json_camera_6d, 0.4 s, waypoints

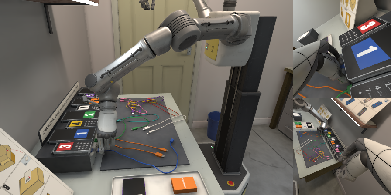R 23 -560 1156, 12 95 30, -71 29 -64, 23, tips 15 31 134, 25 70 135, 6 71 135, -11 71 131. L -160 195 686, -9 93 37, -21 -38 90, 2, tips 18 -37 122, 21 -63 123, 7 -48 67, -11 -46 60. Base. Camera 487, 0 -91 -41
{"right": {"position": [0.023, -0.560, 1.156], "rotation": [0.689, 0.136, -0.712, -0.715, 0.290, -0.637], "gripper": 0.023, "thumb": [0.015, 0.031, 0.134], "index": [0.025, 0.070, 0.135], "middle": [0.006, 0.071, 0.135], "ring": [-0.011, 0.071, 0.131]}, "left": {"position": [-0.160, 0.195, 0.686], "rotation": [-0.973, -0.006, -0.229, -0.210, -0.377, 0.902], "gripper": 0.002, "thumb": [0.018, -0.037, 0.122], "index": [0.021, -0.063, 0.123], "middle": [0.007, -0.048, 0.067], "ring": [-0.011, -0.046, 0.060]}, "base": [0.000, 0.000, 0.000]}

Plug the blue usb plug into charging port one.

{"right": {"position": [0.023, -0.561, 1.156], "rotation": [0.689, 0.136, -0.712, -0.715, 0.290, -0.637], "gripper": 0.023, "thumb": [0.015, 0.031, 0.134], "index": [0.025, 0.070, 0.135], "middle": [0.006, 0.070, 0.135], "ring": [-0.011, 0.072, 0.131]}, "left": {"position": [-0.166, 0.195, 0.686], "rotation": [-0.973, -0.007, -0.229, -0.210, -0.377, 0.902], "gripper": 0.000, "thumb": [0.020, -0.060, 0.112], "index": [0.023, -0.042, 0.111], "middle": [0.007, -0.048, 0.068], "ring": [-0.011, -0.046, 0.061]}, "base": [0.000, 0.000, 0.000]}
